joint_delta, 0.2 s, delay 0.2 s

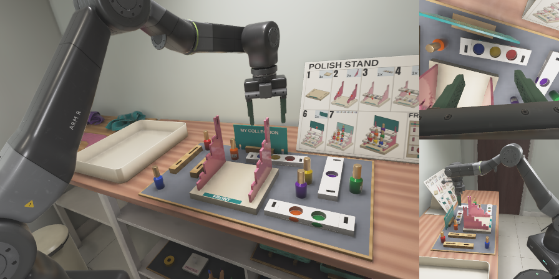R joints 38 53 48 0 80 146, 541 -453 157, 0 0 -100, -6 -100 0, 77. Torso joints 416. Base. Camera -164 -405 436, 90 17 -41, 11 -98 -16

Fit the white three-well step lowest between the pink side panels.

R507566508501423644500 B500500500
